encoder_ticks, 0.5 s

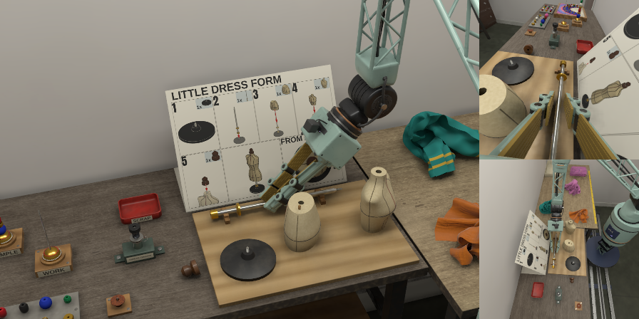R joints 31 51 125 90 45 7, 689 -126 45, 41 57 -71, 81 -59 -1, 25. Torso joints 145. Camera -20 800 1009, 53 -61 -59, -77 -63 -4
2406,2623,3472,3071,2555,2123,25,145

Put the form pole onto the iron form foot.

2406,2612,3475,3064,2554,2134,0,145
